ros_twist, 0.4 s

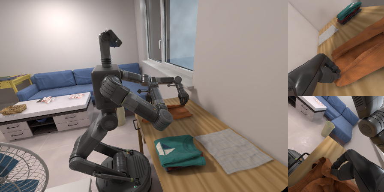R 301 59 853, 0 0 -100, 0 100 0, 0, tips 17 38 125, 23 50 126, 9 51 127, -13 47 122, -28 49 109. L 610 53 807, 0 -3 -100, -4 100 -3, 0, tips 15 -39 126, 22 -51 126, 5 -47 126, -13 -47 122, -28 -49 109. Base. Camera 61 -916 1362, 19 90 -39, 97 -23 -7

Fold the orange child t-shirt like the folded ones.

right_twist: {linear: {x: -0.001, y: -0.058, z: -0.034}, angular: {x: 0.00, y: 0.00, z: 0.00}}
right_gripper: {position: 0.000}
right_thumb: {thumb_x: 0.000, thumb_y: 0.000, thumb_z: 0.000}
right_index: {index_x: 0.000, index_y: 0.000, index_z: 0.000}
right_middle: {middle_x: 0.000, middle_y: 0.000, middle_z: 0.000}
right_ring: {ring_x: 0.000, ring_y: 0.000, ring_z: 0.000}
right_little: {little_x: 0.000, little_y: 0.000, little_z: 0.000}
left_twist: {linear: {x: -0.001, y: -0.027, z: -0.014}, angular: {x: 0.00, y: 0.00, z: 0.00}}
left_gripper: {position: 0.000}
left_thumb: {thumb_x: 0.000, thumb_y: 0.000, thumb_z: 0.000}
left_index: {index_x: 0.000, index_y: 0.000, index_z: 0.000}
left_middle: {middle_x: 0.000, middle_y: 0.000, middle_z: 0.000}
left_ring: {ring_x: 0.000, ring_y: 0.000, ring_z: 0.000}
left_little: {little_x: 0.000, little_y: 0.000, little_z: 0.000}
cmd_vel: {linear: {x: 0.000, y: 0.000}, angular: {z: 0.000}}
